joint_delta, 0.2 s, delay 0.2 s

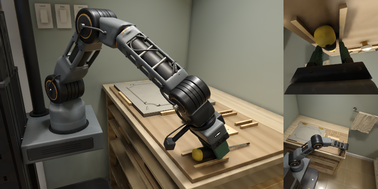R joints 61 36 85 39 49 96, 417 -452 45, 54 1 -84, -1 100 1, 46. Torso joints 352. Base. Camera 50 -822 362, 36 87 -33, 93 -37 1

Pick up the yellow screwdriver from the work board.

R500500500500500500454 B500500500
